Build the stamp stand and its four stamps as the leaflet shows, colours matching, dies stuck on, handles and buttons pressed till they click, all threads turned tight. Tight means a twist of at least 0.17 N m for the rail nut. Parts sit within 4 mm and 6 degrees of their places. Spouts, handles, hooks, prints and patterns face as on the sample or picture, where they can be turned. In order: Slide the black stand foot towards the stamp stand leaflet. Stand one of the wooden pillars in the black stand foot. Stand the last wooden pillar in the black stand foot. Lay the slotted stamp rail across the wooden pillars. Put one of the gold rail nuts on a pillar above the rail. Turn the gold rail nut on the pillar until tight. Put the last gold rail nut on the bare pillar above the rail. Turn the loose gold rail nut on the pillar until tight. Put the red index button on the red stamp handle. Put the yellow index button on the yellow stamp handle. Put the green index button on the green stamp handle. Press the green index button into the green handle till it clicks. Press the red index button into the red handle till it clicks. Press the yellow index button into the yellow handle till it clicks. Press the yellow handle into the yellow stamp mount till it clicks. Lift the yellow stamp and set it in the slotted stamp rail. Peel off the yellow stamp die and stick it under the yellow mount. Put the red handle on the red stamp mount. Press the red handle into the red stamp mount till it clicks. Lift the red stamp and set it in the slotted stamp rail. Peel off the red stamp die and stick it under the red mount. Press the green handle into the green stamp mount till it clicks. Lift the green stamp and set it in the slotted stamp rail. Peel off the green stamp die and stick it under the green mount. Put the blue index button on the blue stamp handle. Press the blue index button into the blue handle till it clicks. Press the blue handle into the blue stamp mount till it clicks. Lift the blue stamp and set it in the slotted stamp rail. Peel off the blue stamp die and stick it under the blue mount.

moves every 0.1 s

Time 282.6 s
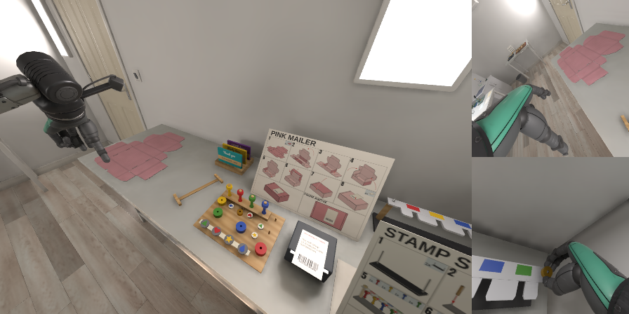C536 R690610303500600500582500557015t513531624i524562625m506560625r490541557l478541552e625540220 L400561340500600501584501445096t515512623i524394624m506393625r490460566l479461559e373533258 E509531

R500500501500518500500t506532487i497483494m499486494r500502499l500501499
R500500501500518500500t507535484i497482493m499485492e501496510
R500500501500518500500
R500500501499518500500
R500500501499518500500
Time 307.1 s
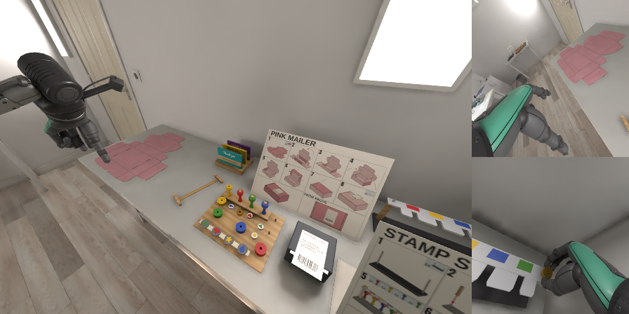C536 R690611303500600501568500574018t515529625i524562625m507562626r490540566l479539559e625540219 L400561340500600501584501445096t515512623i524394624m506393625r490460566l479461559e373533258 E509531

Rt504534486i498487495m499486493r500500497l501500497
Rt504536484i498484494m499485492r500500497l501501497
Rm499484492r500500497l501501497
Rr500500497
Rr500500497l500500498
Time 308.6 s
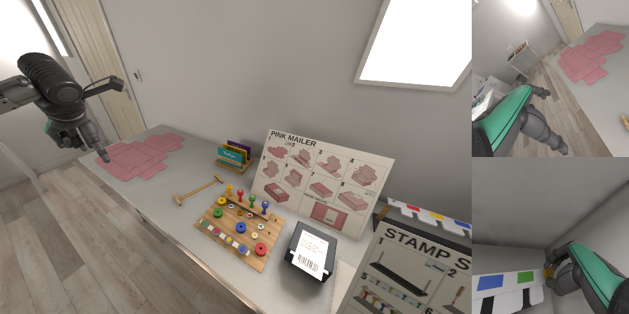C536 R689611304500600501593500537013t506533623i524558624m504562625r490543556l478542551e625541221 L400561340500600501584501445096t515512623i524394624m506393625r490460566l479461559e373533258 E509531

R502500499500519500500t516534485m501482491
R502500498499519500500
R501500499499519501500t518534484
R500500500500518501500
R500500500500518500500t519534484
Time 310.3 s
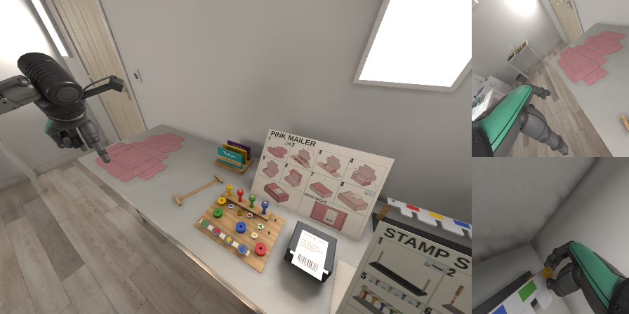C536 R690611303500600500600500493016t504531623i524562625m507563625r490543556l478542551e623542232 L400561340500600501584501445096t515512623i524394624m506393625r490460566l479461559e373533258 E509531

Rt502498500i500502500m500502500
Rt503493500i500505500m500506500r500499501l500499501
Rt507489501i500511500m500510500r501497503
Rt508492501i500508500m500511500r500498506l501498505
Rt506497501i500503500m500504500r500499504l501499503
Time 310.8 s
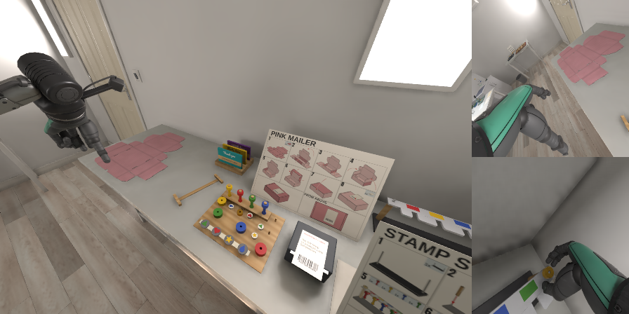C536 R689611303500600500600500493037t512521624i523573625m507574625r490540560l478540554e623542232 L400561340500600501584501445096t515512623i524394624m506393625r490460566l479461559e373533258 E509531

R501500500500499500500t505499501m500499500r500500503l501499505
R501500500500494500500r500500502l500499504
R500500500500487500500t503500500r500500502l500499504
R500500499500474500500t503501500r500500502
R500500499501463499500t501501500r500500502
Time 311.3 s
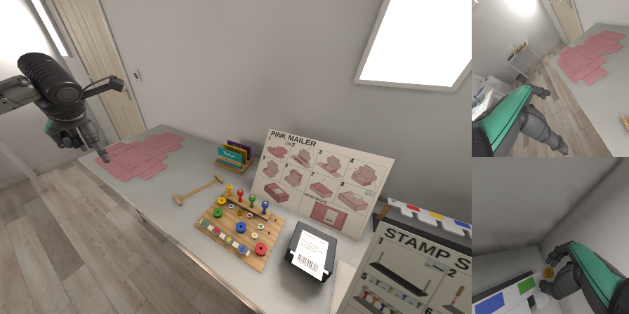C536 R690611303500600499598501520035t517522624i523572625m507572625r490540564l478539559e624541228 L400561340500600501584501445096t515512623i524394624m506393625r490460566l479461559e373533258 E509532

R500499499501458499500r500500502
R500499499500458500500r500500502
R501499499500465499500t498500500
R501499500501474499500
R501499500501485500500
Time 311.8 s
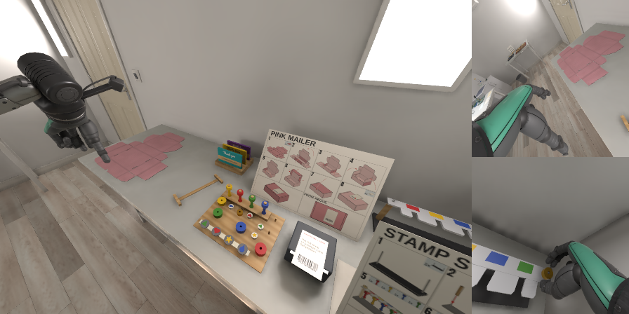C536 R690611304500600500569500572035t516522624i523572625m507572625r490540566l478539559e625541219 L400561340500600501584501445096t515512623i524394624m506393625r490460566l479461559e373533258 E509531

Rt499500500
hold
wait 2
R500500499
R500500497t500502500i500499500m500498500
Rt500505500i500496500m500496500
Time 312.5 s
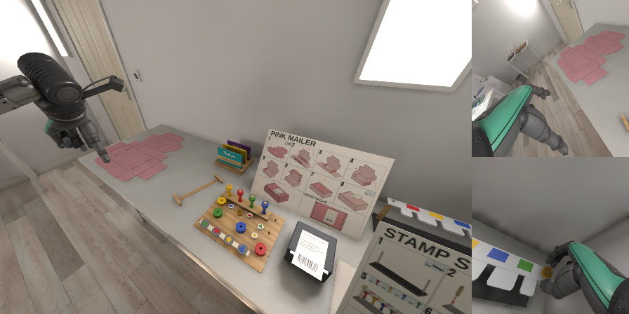C536 R690611303500600500568500574033t515523624i523571625m507571625r490540566l478539559e625541219 L400561340500600501584501445096t515512623i524394624m506393625r490460566l479461559e373533258 E509531

Rm500496500
Rt500504500i500496500m500496500
Rt500504500i500497500m500496500
Rt500504500i500496500m500496500
Rt500504500m500496500
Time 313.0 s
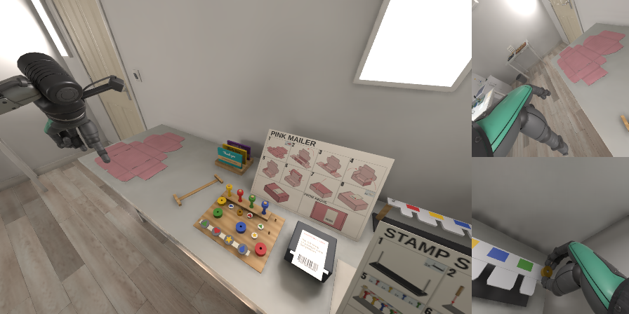C536 R690611303500600500568500574020t515530625i524565625m507564625r490540566l478539559e625541219 L400561340500600501584501445096t515512623i524394624m506393625r490460566l479461559e373533258 E509531

Rt500499500i500496500m500496500
Rt500501500i500501500m499500500
Rt501514496i499495499m499495498r500500499l501501499
Rt502527490i498488496m499489495r500500497l501501497
Rt504534485i498483494m500485493
Rm500486493r500500497l501500497
Ri497483494m499485493r500500497
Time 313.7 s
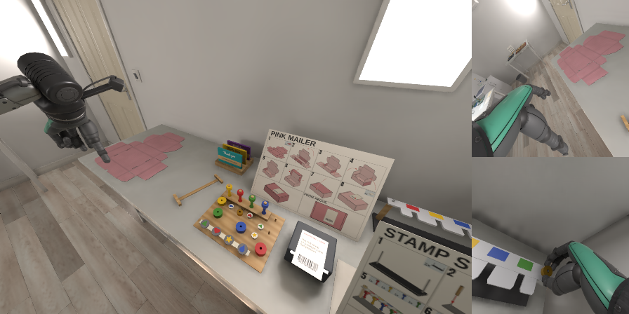C536 R690611303500600500568500574015t516532624i524563625m506562625r490540563l479540556e625541219 L400561340500600501584501445096t515512623i524394624m506393625r490460566l479461559e373533258 E509531

Rt503532485m499485493r500500497l500500498
Rr500500497l500500498
Rr500500497l500500498
R501499500500501500500
R500499501500507500500r500501498l500501498
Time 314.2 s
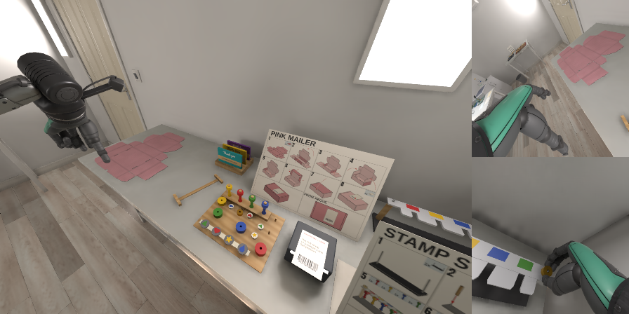C536 R690611303500600500568500573015t516533624i523564625m506561624r490540559l479540553e625541219 L400561340500600501584501445096t515512623i524394624m506393625r490460566l479461559e373533258 E509531

R500500501500514500500
R500500501500517501500
R501500501500518501500r500501499l500501499
R501500500500518500500
R501499500500518500500
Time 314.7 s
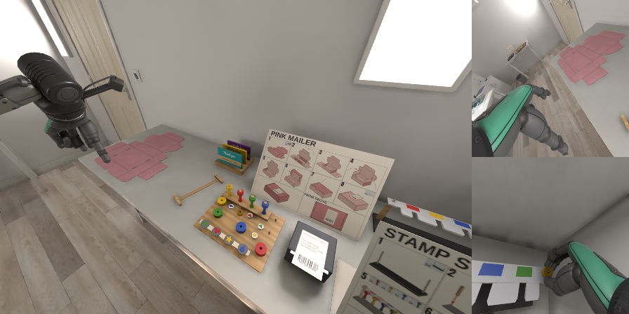C536 R690611303500600500586500552015t511533623i523562625m506562625r490541557l478541551e625541220 L400561340500600501584501445096t515512623i524394624m506393625r490460566l479461559e373533258 E509531

R501500500500518500500t509532485r499501499
R501500500500518500500e500498510
R501500500500518500500t512532485r499502499
R501500500499519500500
R501500500499519501500t514532486
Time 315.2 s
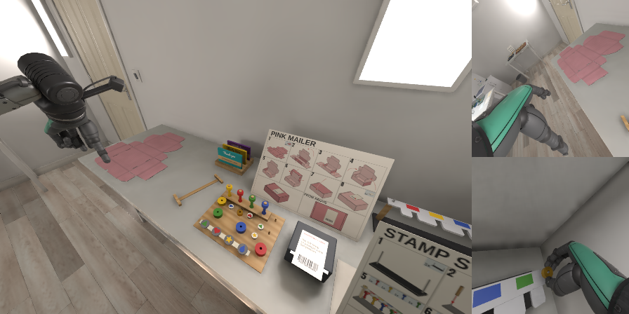C536 R690611303501600500598499522013t507533623i523561625m507562625r490543556l478542551e625541225 L400561340500600501584501445096t515512623i524394624m506393625r490460566l479461559e373533258 E509531

R501500500500518501500t516532486m499485493
R500500500500518500500
R500500501500517500500t518533485
R500500501499511500500
R500500501499505500500t521533485
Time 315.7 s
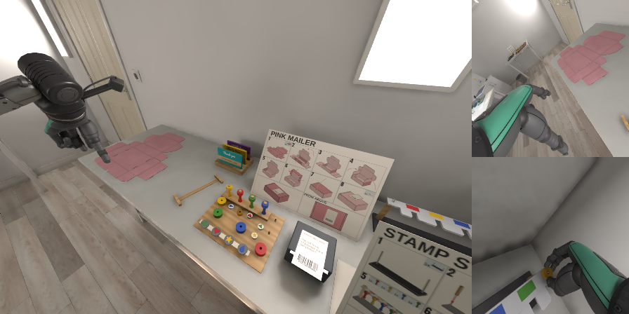C536 R690611303501600500600499494012t505534623i524560624m507561624r489543556l478542551e624542231 L400562340500600501584501445096t515512623i524394624m506393625r490460566l479461559e373533258 E509531

hold
hold
Rt515525490i498488496m499494497
Rt501507498i500494498m500505503
Rt494497500i500498499m501510505
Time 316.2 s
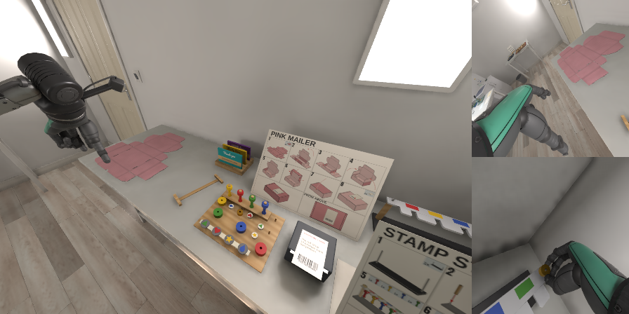C536 R690611302501600500600499492006t511536623i524564625m505549619r489543556l478542551e624542232 L400561340500600501584501445096t515512623i524394624m506393625r490460566l479461559e373533259 E509531

Rt495496500i500499500m501511505
Rt497496500i500500499m501512505
Rt499496500m501513505
Rt501493500i500504499m501518505r500499501l500499501
Rt505490501i500509500m501526506r500499502l501498503
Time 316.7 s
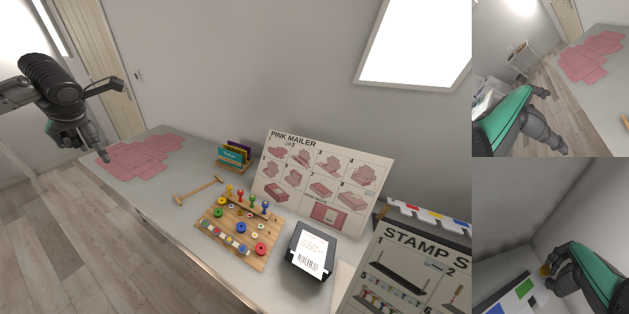C536 R690610302501600499600499491015t507530623i524566624m506554620r490543556l478541551e624542232 L400562340500600501584501445096t515512623i524394624m506393625r490460566l479461559e373533259 E509531

Rt506492501m501527505r500498506l501498505
Rt506496501i500503501m500508501r500499504
Ri500499501m500498500r500499506
R499500499t504499501m500494500r500499505l500500502
Rt503499501r500499503
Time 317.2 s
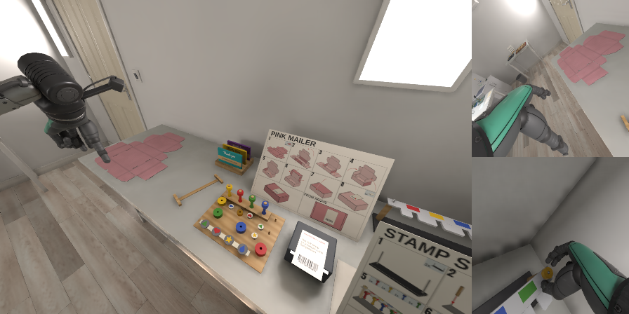C536 R690611303501600500600499492035t514522624i524572626m507573625r490540564l478539557e623542232 L400561340500600501584501445096t515512623i524394624m506393625r490460566l479461559e373533258 E509531

Rr500500502l500500502
Rt502499500
R500500500l501500502
R500494500
R500486500t501499500
R499476500500499500500t499500500
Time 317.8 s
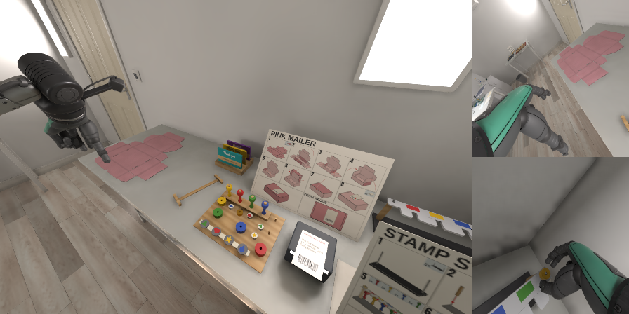C536 R690607303501600500600499492035t517521624i524572626m507572625r490540566l479539559e623541231 L400561340500600501584501445096t515512623i524394624m506393625r490460566l479461559e373533258 E509531

R496471501500498500500
R489474504500494500500
R482482506500489500500
R476488509500484500500
R471492510500482500500
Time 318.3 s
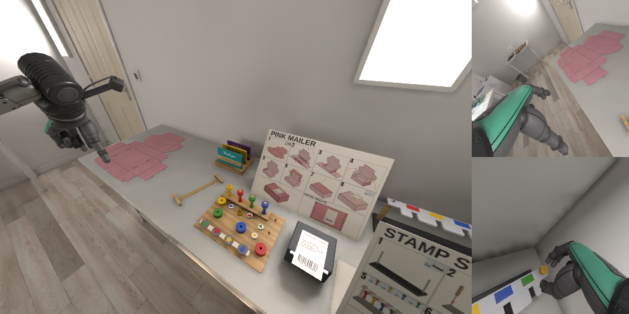C536 R681597306501600500599499511035t516522624i524572626m507572625r490540566l479539559e625539225 L400561340500600501584501445096t515512623i524394624m506393625r490460566l479461559e373533258 E509531

R469494511500481500500
R468494511500481501500
R469494511500481501500
R469494511500481500500
R469494511500481500500
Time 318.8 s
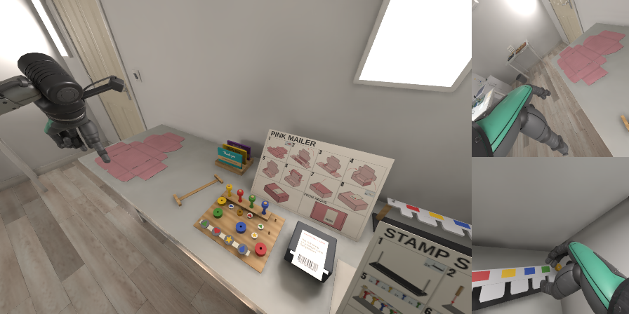C536 R665594312501600500590499544035t516522624i524572626m507572625r490540566l479539559e625538217 L400561340500600501584501445096t515512623i524394624m506393625r490460566l479461559e373533258 E509531

R469494511500481501500
R473495510500483501500
R477496508500486500500
R484497505500490500500
R490498503500494500500
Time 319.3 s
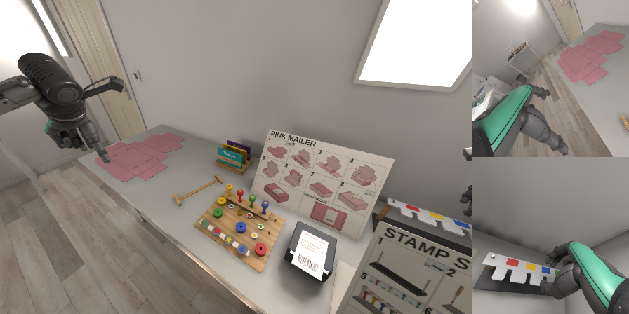C536 R653592316500600500576500565035t516522624i524572626m507572625r490540566l479539559e625538215 L400562340500600501584501445096t515512623i524394624m506393625r490460566l479461559e373533258 E509531

R496499502500497501500
hold
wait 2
Rt499499500i499501500m500499500
Rt499492501i498510501m499490494
Rt499480501i495522501m498476477
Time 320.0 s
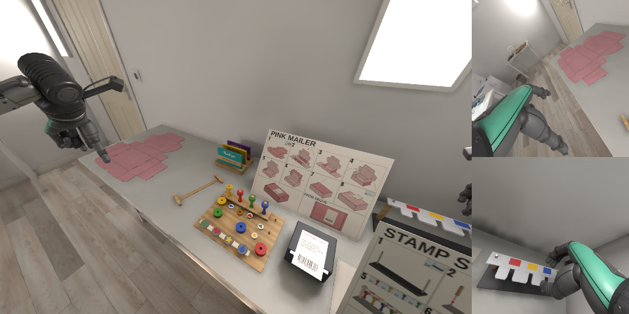C536 R652592317500600500575500566037t515520625i523575626m506568624r490540566l479539559e625538215 L400561340500600501584501445096t515512623i524394624m506393625r490460566l479461559e373533258 E509531

Rt500472500i495528499m499476462
Rt501475498i494522497m502486463
Rm501495478
Rt500494498m500498490
Ri499502499m500499494
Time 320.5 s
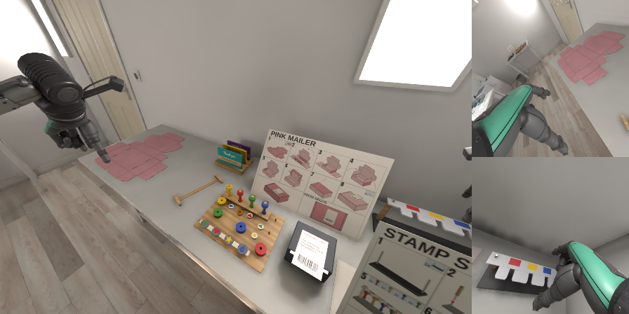C536 R653592317500600500575500566070t516489623i516604624m506543579r490540566l479539559e625538215 L400561340500600501584501445096t515512623i524394624m506393625r490460566l479461559e373533258 E509531

hold
hold
Rm500500499
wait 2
R494500501500499500500t500509502i500497501
R485500502500497500500t500515502i500491501
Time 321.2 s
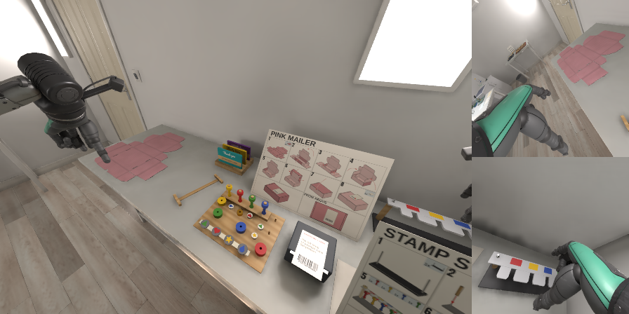C536 R651592317500600500574500567064t515493624i515601625m506543574r490540566l479539559e625538215 L400561340500600501584501445096t515512623i524394624m506393625r490460566l479461559e373533258 E509531

R472499505500494499500t500516501i500488500
R461499507501492500500t500512500i500490499
R452499509501490500500t500511500i500491500
R448499510500489500500t500513500i500488500
R446500510500489500500t500513500i500487500
